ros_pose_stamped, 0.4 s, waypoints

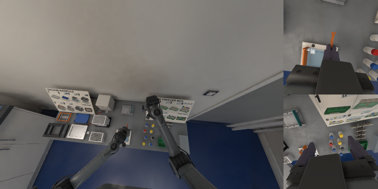R 462 -39 264, 0 0 -100, 0 -100 0, 94. L 311 159 102, 36 0 -93, 0 -100 0, 3. Base. Camera 222 6 1039, 44 4 -89, 9 -100 0
right_pose: {position: {x: 0.4616, y: -0.0385, z: 0.2643}, orientation: {x: -1.000, y: 0.000, z: 0.000, w: 0.000}}
right_gripper: {position: 0.0940}
left_pose: {position: {x: 0.3109, y: 0.1593, z: 0.1016}, orientation: {x: 0.983, y: 0.000, z: 0.183, w: 0.001}}
left_gripper: {position: 0.0028}
base: {forward: 0.0000, left: 0.0000, turn_left: 0.000}

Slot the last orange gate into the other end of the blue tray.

right_pose: {position: {x: 0.4617, y: -0.0386, z: 0.2644}, orientation: {x: -1.000, y: 0.000, z: 0.000, w: 0.000}}
left_pose: {position: {x: 0.2430, y: 0.1479, z: 0.0889}, orientation: {x: 0.981, y: 0.000, z: 0.194, w: 0.001}}
left_gripper: {position: 0.0000}
base: {forward: 0.0000, left: 0.0001, turn_left: 0.000}
